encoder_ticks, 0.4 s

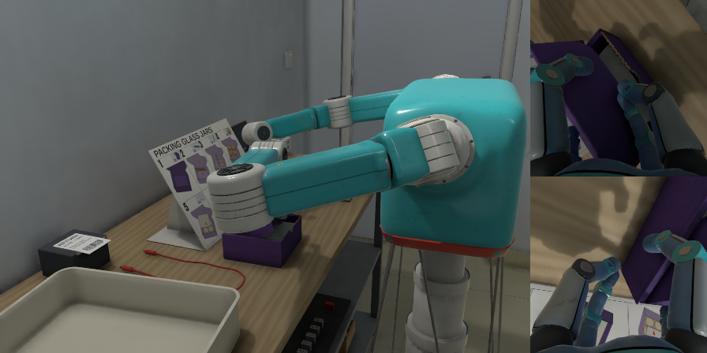R joints 74 29 -70 73 92 -80 -15, 492 -64 63, -14 21 -97, 33 93 15, 76, tips 0 -7 123, 39 0 123, 0 82 117, -9 0 124. L joints 68 54 -70 123 82 -52 82, 373 64 123, 5 -57 -82, -100 -3 -4, 74, tips 0 8 124, 40 0 123, 0 -80 120, -7 0 124. Torso joints 472. Base. Camera -22 1080 584, 38 -87 -32, -92 -39 -3
2891,2377,1251,2883,3093,1136,1875,76,0,-7,123,39,0,123,0,82,117,-9,0,124,2816,2668,1248,3448,2980,1455,2978,74,0,8,124,40,0,123,0,-80,120,-7,0,124,472,0,0,2048

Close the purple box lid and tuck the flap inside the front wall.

2890,2374,1250,2880,3092,1136,1873,61,0,-7,123,39,0,123,0,79,119,-6,0,123,2795,2658,1218,3452,2908,1477,2997,57,0,7,123,40,0,123,0,-70,123,-5,0,122,472,0,0,2048
